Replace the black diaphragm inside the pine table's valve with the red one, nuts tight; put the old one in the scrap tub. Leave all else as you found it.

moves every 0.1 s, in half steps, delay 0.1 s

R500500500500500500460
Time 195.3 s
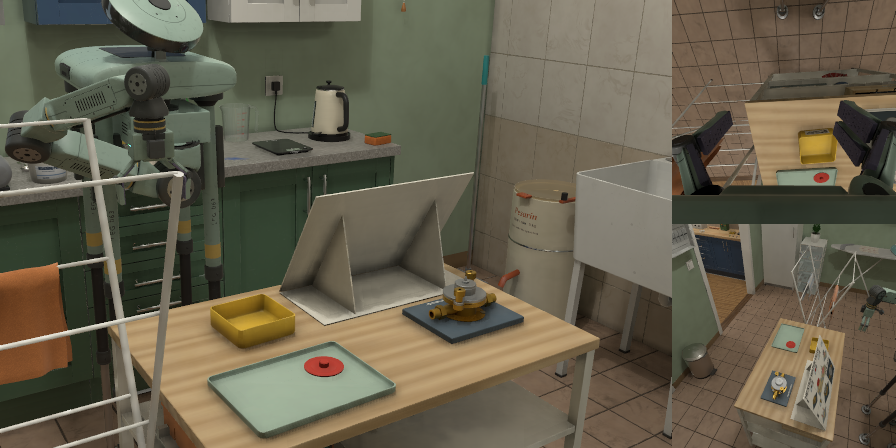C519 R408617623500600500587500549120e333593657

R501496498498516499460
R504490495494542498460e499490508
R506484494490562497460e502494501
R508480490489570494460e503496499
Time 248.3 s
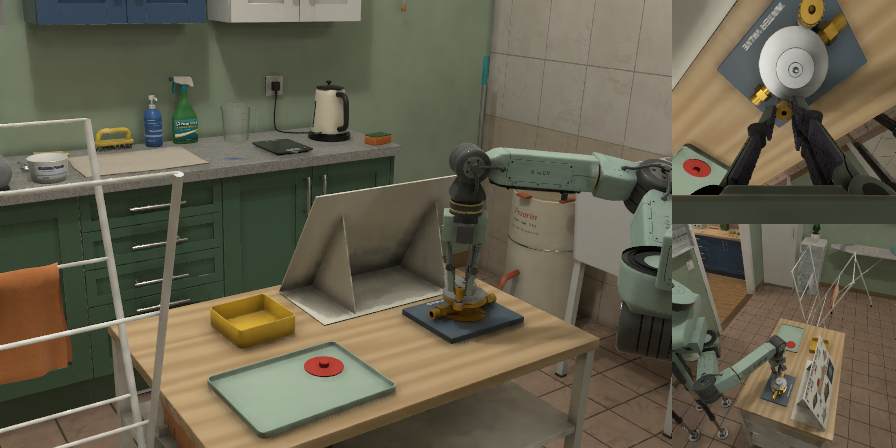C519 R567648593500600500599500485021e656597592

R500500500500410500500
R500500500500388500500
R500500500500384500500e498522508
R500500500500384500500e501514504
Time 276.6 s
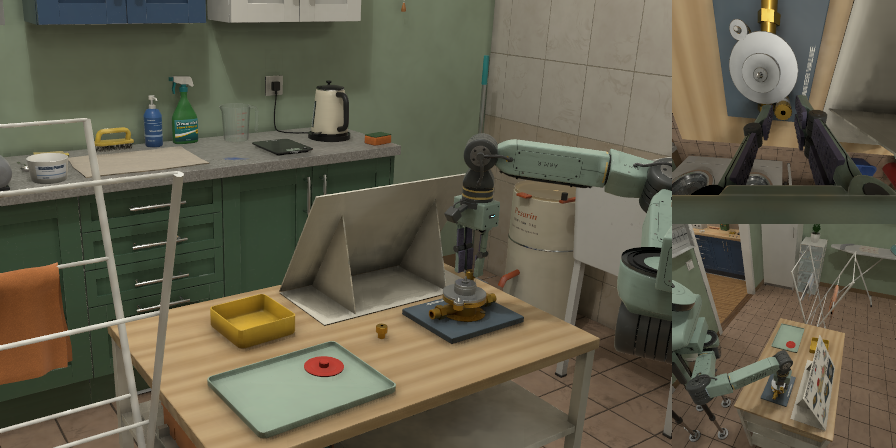C519 R577648617500600500447500585028e662596589

R500500500500620500500e500500500
R500500500500618500500e499504502
R500498500500618500500e500500500
R498500499500620500500e501496498
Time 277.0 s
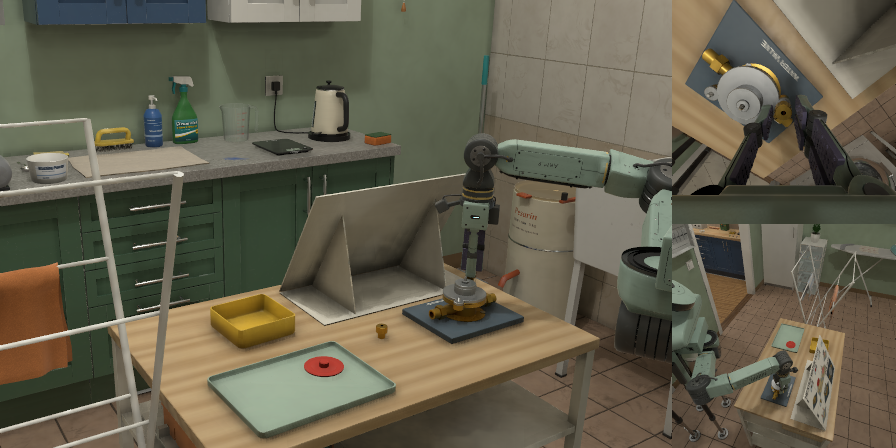C519 R577648617500600500543500590028e662596590

R500500500500622500500e500498500
R500500500500622500500e500498500
R500502500500620500500e502504501
R500500500500618500500e500500500
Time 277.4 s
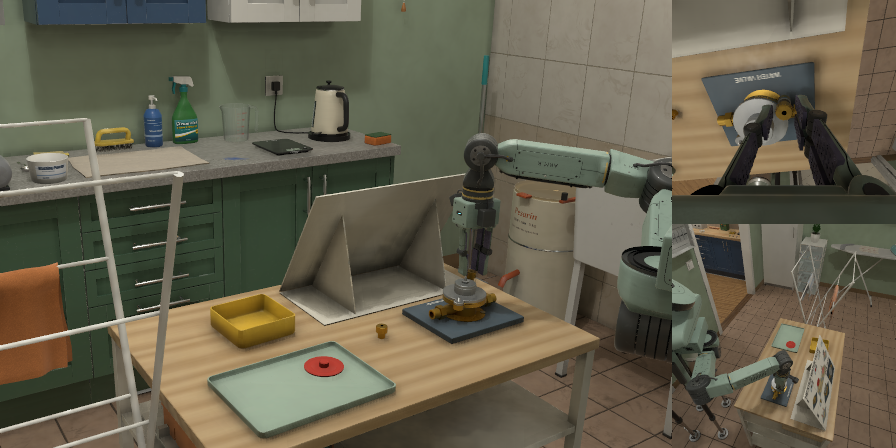C519 R577648617500600500595500532028e662596590

R500500500500618500500e499504502
R500500500500610500500
R500500500500570500500
R500498500501526498500
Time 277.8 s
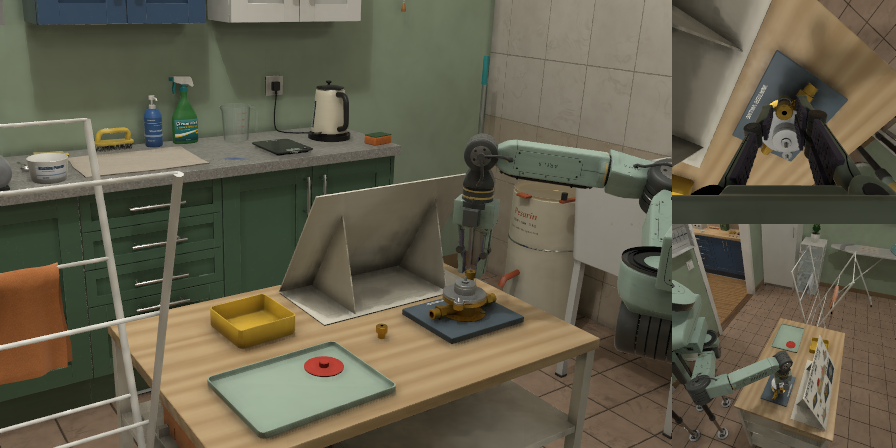C519 R577648617500600500582500443028e662594589

R500500500500504500500
hold
R500500500500500500489
R500500500
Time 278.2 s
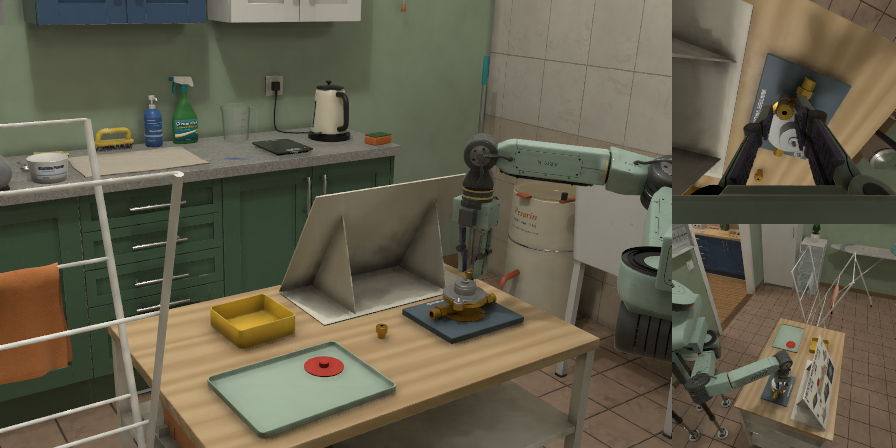C519 R577648617500600500579500439028e662594589

hold
hold
hold
hold
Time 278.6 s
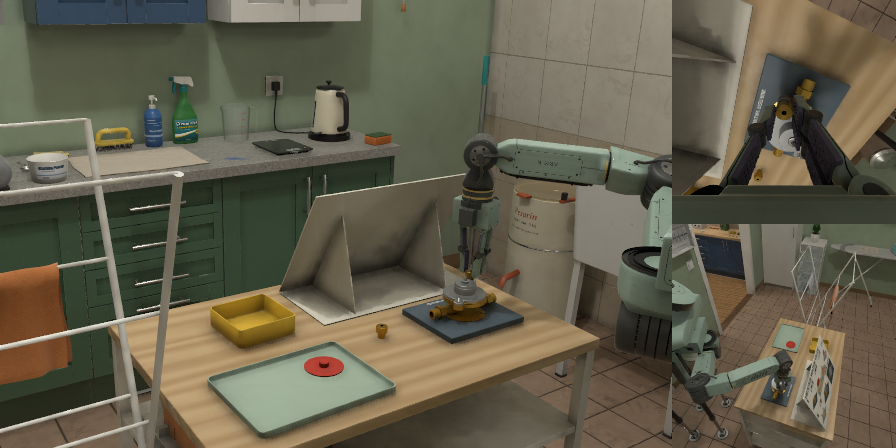C519 R577648617500600500579500439021e662594589

R500500500500492500500
R500500500500450500500
R500500500500404500500
R500500500500384500500e501544517
R500500500500380500500
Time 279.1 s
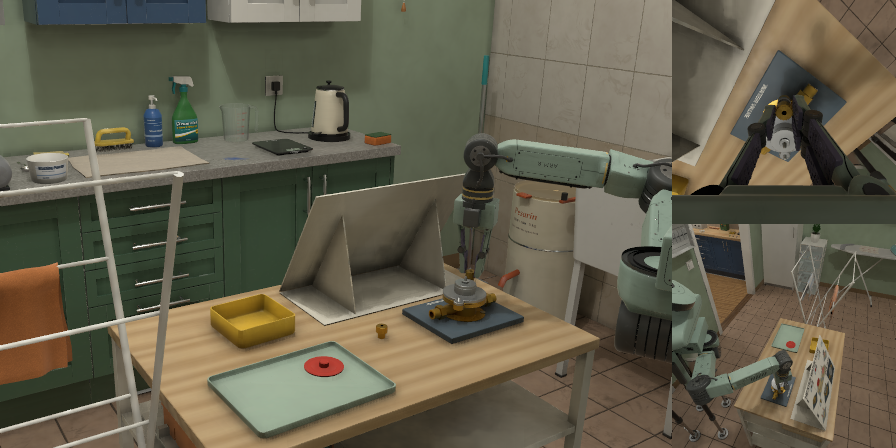C519 R577648617500600500596500471021e662597590

R500500500500382500500
R500500500500378500500e499524508
R500500500500380500500e499504502
R500500500500378500500
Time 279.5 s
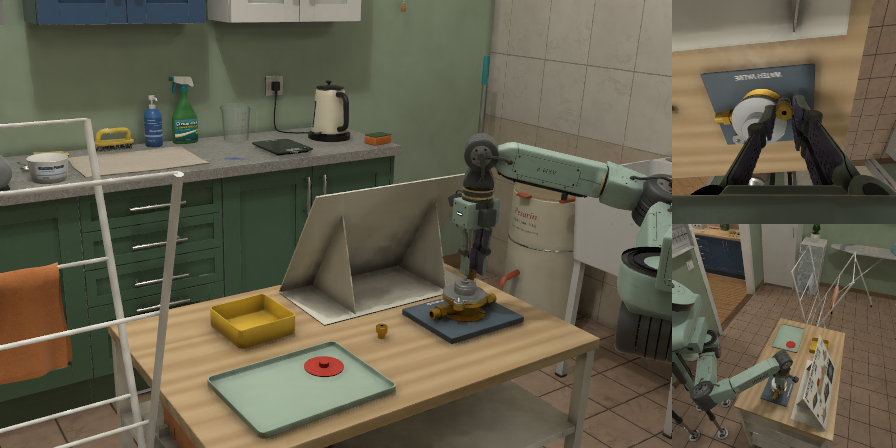C519 R577647617500600500583500556021e662605593

R500500500500380500500e500500500
R500500500500380500500e501494498
R500500500500378500500
R500500500500380500500e498496499
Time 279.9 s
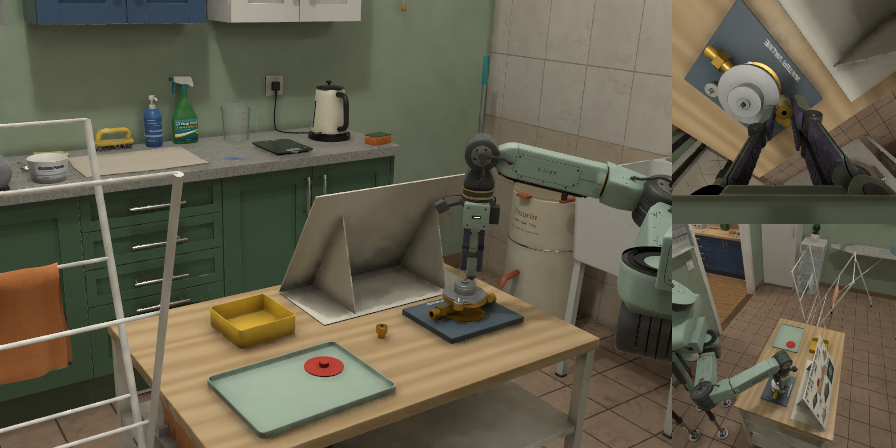C519 R577647617500600500507500600021e662605593

R500500500500382500500
R500500500500378500500e498496499
R500500500500380500500e498496499
R500500500500382500500e497502501
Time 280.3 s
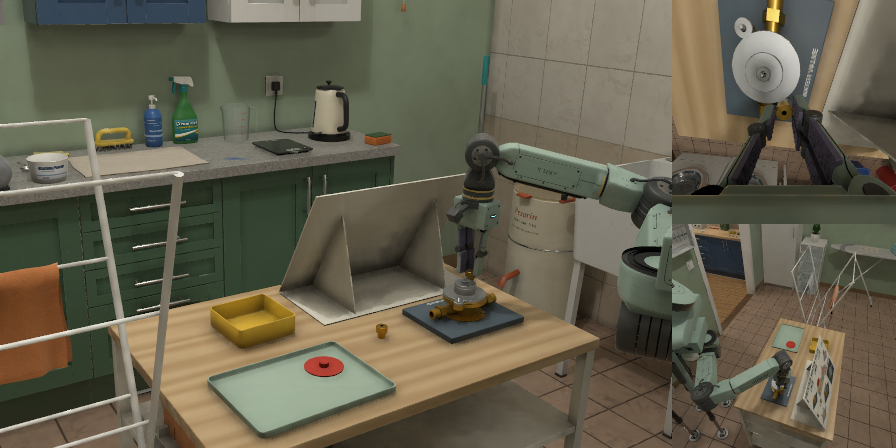C519 R577647617500600500426500567021e662605593

R500500500500380500500e499492497
R500500500500380500500
R498500499500382500500e498496499
R498500499500380500500e497500501
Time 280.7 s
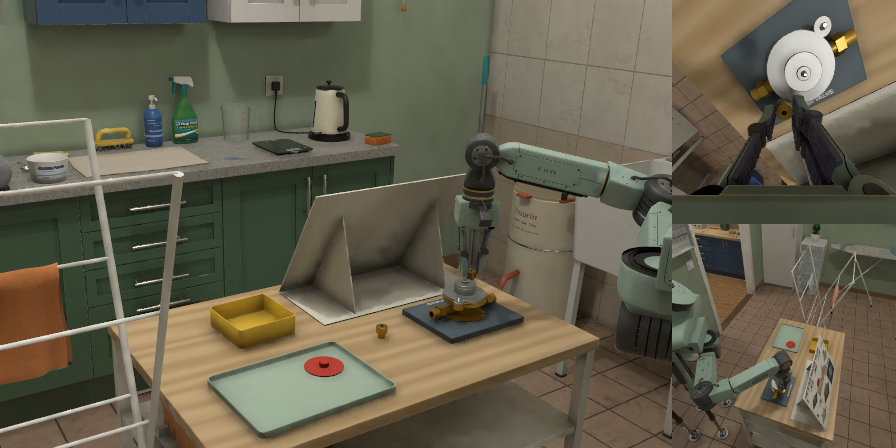C519 R577647617500600500401500485021e662605593

R498500499500380500500
R498500499500384500500
R498500499500430500500
R498500499500472500500
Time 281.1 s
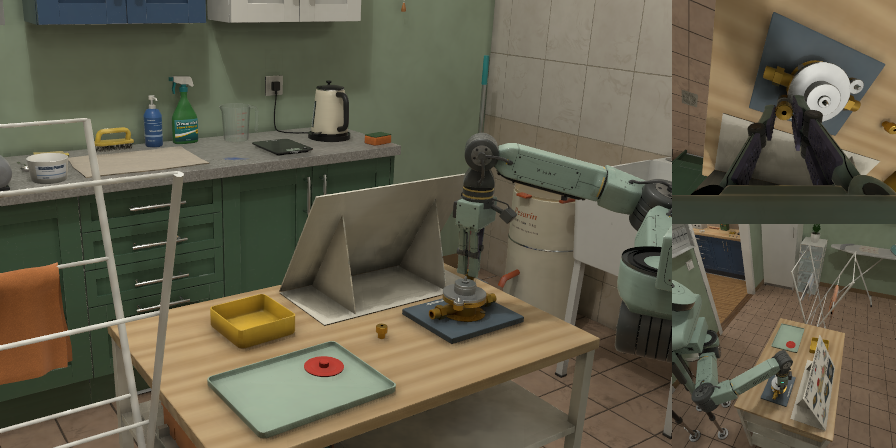C519 R577647617500600500448500415021e661608594

hold
hold
R498500499500502500510
R498500499500502500507
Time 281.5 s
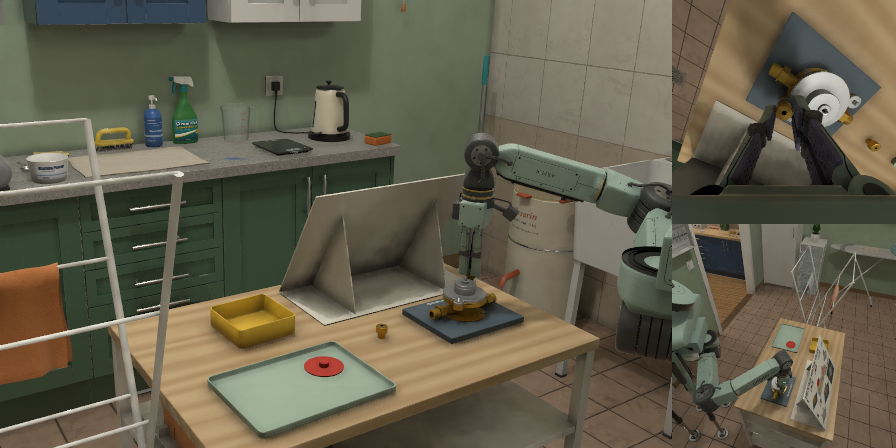C519 R577647617500600500459500409021e661609594

hold
hold
R502500501500508500500
R502500501500550500500e509484492
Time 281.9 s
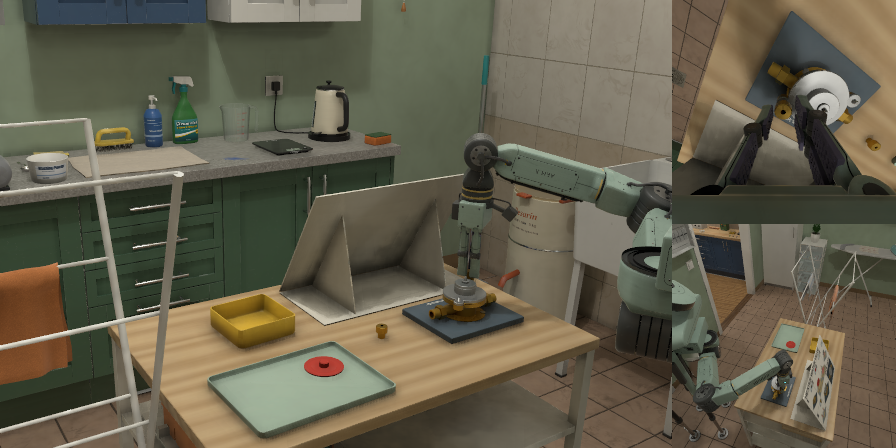C519 R576647617500600500458500409028e661609594

R500500500500594500500
R500500500500616500500
R500500500502622501500
R500500500500618500500e505462485
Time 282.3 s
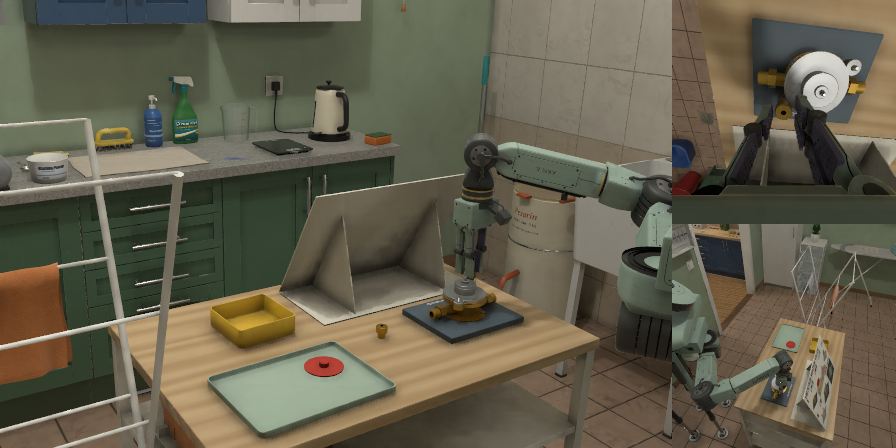C519 R577647617500600500410500457028e662602592

R500500500499620502500
R500500500499622502500
R500500500500622500500e502490494
R500500500500620500500
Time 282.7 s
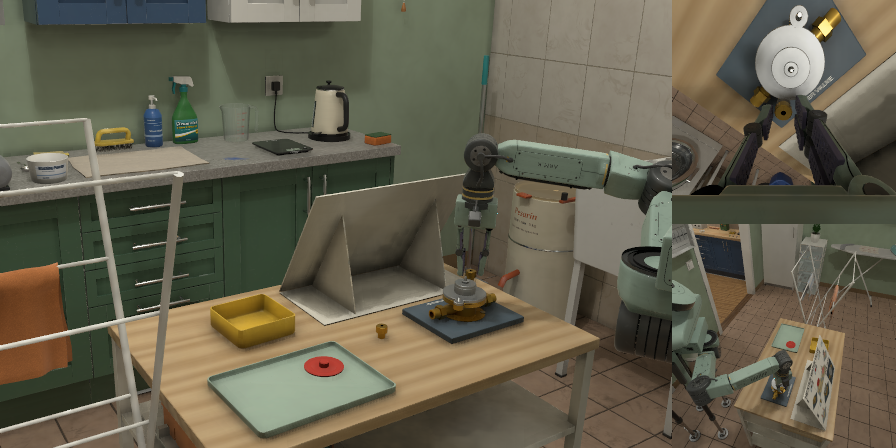C519 R577648617500600500410500544028e662596590

R500500500500620500500e502504501
R500498500500618500500
R500500500500620500500e503508503
R500500500500622500500
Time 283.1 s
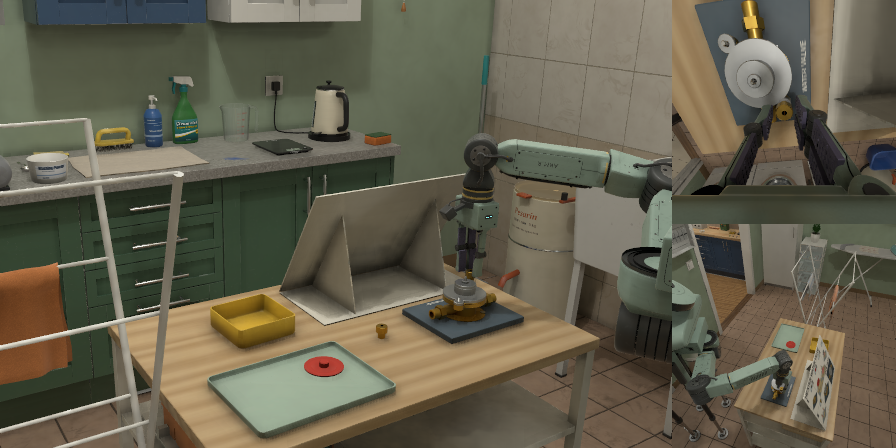C519 R577647617500600500478500598028e662596589

R498502499499620502500e501508503
R500500500500620500500e502502501
R500502500500618500500e499508504
R500500500500620500500e501498498
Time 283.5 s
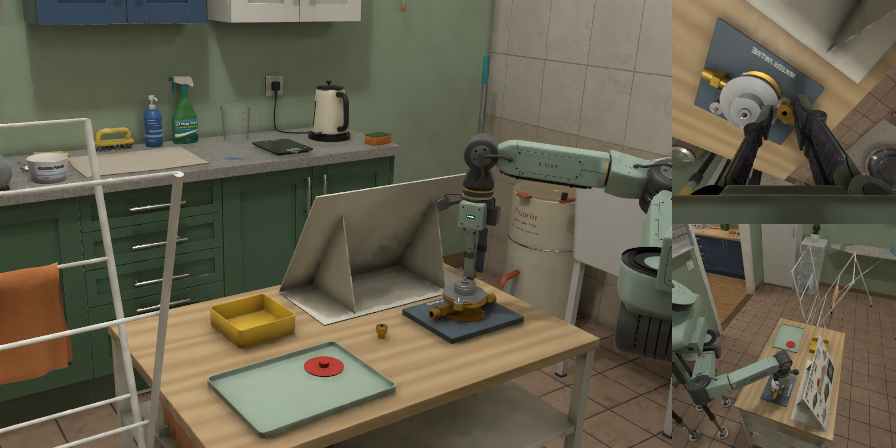C519 R577648617500600500554500584028e662596590

R500500500500622500500e500500500
R500498500500622500500e501496498
R500500500500622500500e499502502
R500502500500620500500e500500500
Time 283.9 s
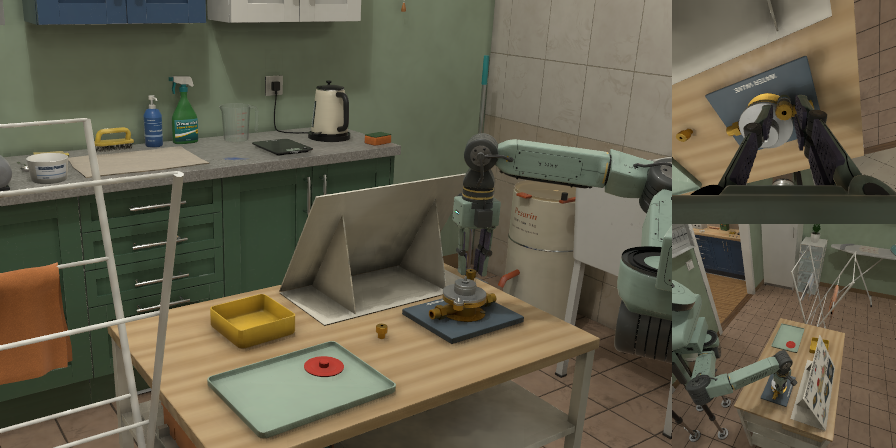C519 R577648617500600500600500500028e662596590

R500500500500612500500e500498500
R500500500500570500500
hold
R500500500500504500500
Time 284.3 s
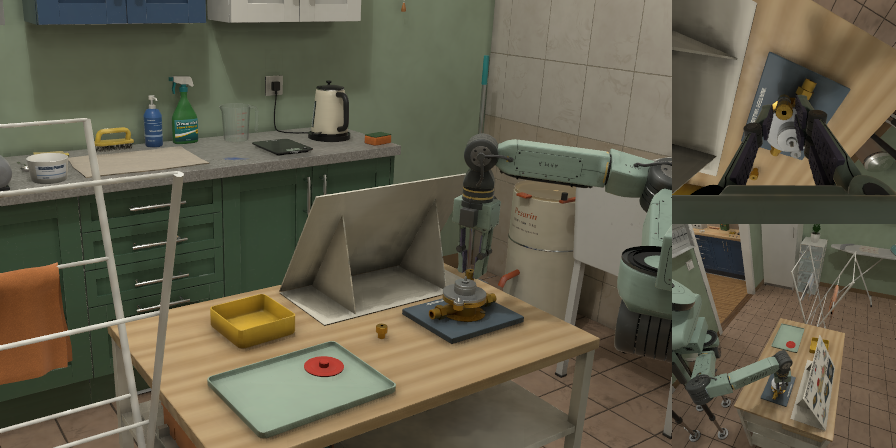C519 R577648617500600500580500439028e662595589

hold
hold
R500500500500500500489
hold
hold
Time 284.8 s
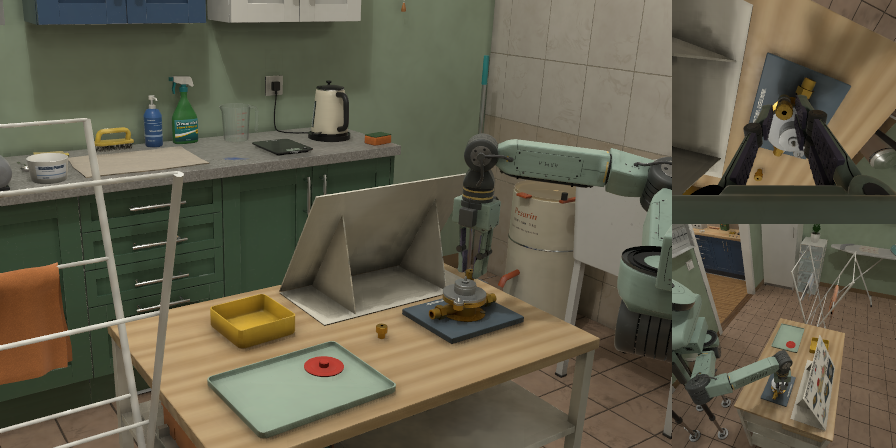C519 R577648617500600500579500439025e662595589

hold
hold
hold
R500500500500490500500
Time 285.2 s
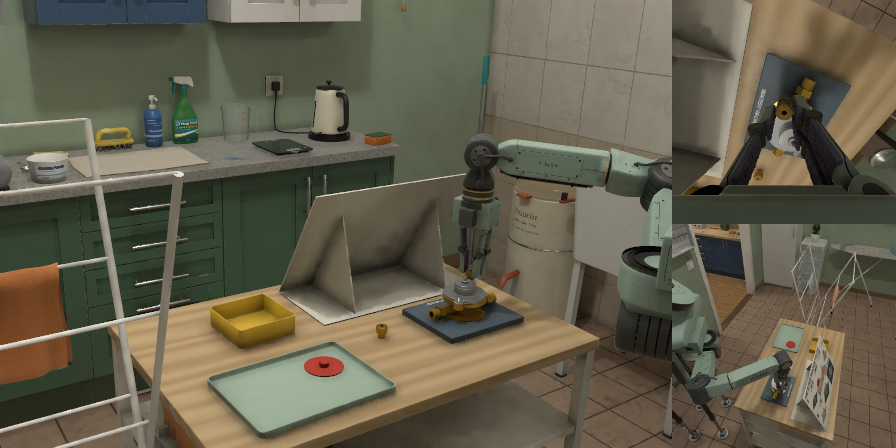C519 R577648617500600500579500439021e662595589

R500500500500450500500e501524509
R500500500500406500500
R500500500500384500500
R500500500500378500500
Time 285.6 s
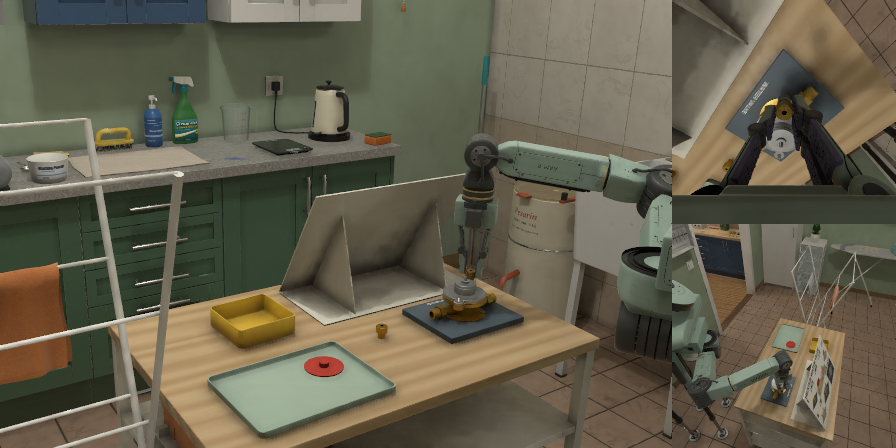C519 R577648617500600500598500482021e662599591

R500500500500382500500
R500500500500382500500e499510504
R500500500500380500500e500502500
R500500500500378500500e499504502
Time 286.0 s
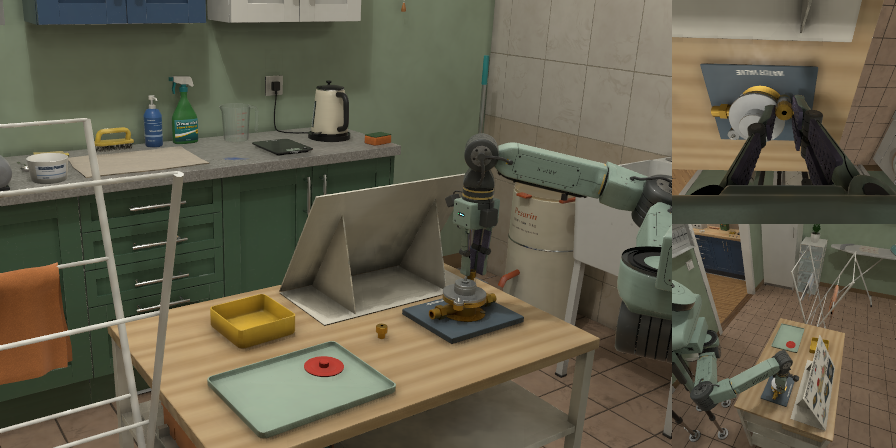C519 R577648617500600500568500573021e662605593

R500500500500380500500e501496498
R500500500500380500500
R498500499500380500500e500500500
R498500499500378500500e500498500
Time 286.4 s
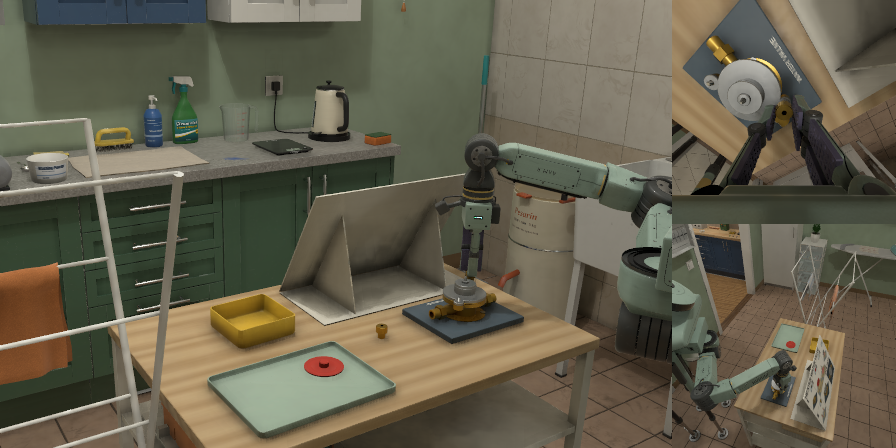C519 R577648617500600500496500600021e662605593

R498500499500380500500e499506502
R498500499500380500500e501496498
R500500500500378500500
R498500499500380500500e501494498
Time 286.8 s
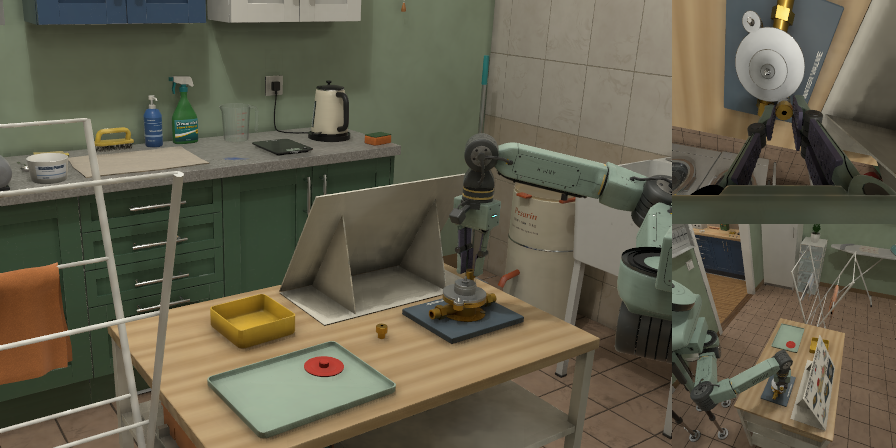C519 R577648617500600501419500559021e662605593

R498500499498380499500e501494498
R498500499498380499500e499504502
R498500499500380500500e500498500
R498500499500378500500
